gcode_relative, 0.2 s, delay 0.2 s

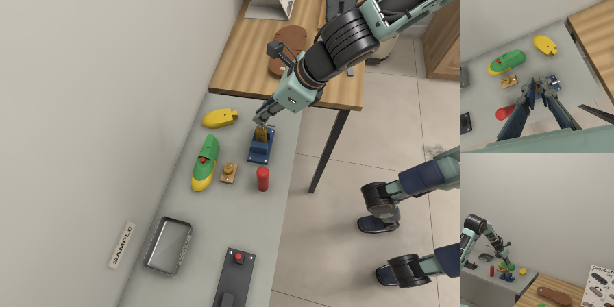R 597 -224 952, 45 -26 -86, -49 -87 0, 12. Camera 665 185 1472, 4 -51 -86, -99 11 -11

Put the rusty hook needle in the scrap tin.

G91 G1 X-0.1 Y0.0 Z9.0 A0.0 B0.0 C0.0 S0.0
